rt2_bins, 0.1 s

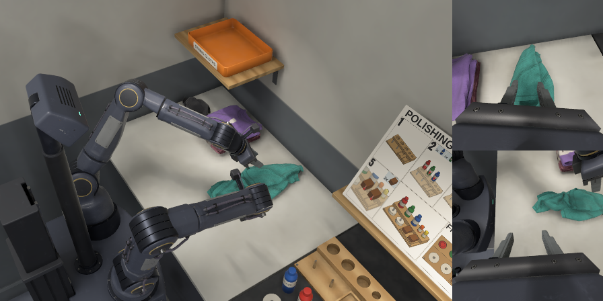R 385 -197 200, 0 56 -83, 100 0 0, 60. L 617 -28 140, 63 -7 -78, -23 -97 -9, 40. Base. Camera -161 -943 1404, 40 57 -72, 83 -55 3

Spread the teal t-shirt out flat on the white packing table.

0 128 131 127 124 128 128 124 118 136 132 133 136 118 155 128 128 128
